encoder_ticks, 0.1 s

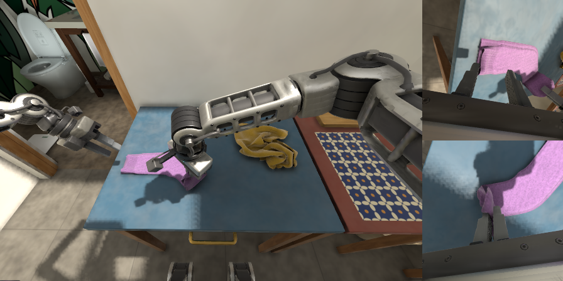R joints 86 6 -105 102 -103 72 -38, 351 60 200, 9 8 -99, 68 73 12, 5. L joints 78 72 -99 88 -59 61 7, 431 328 200, 5 -53 -85, 7 -84 53, 45. Torso joints 436. Base. Head 0 50. Camera 117 0 621, 64 0 -77, 0 -100 0
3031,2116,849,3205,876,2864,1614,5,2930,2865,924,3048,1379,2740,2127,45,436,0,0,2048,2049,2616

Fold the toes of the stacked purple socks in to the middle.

3026,2052,861,3081,932,2880,1478,2,2929,2864,924,3047,1379,2740,2126,45,436,0,0,2048,2048,2616
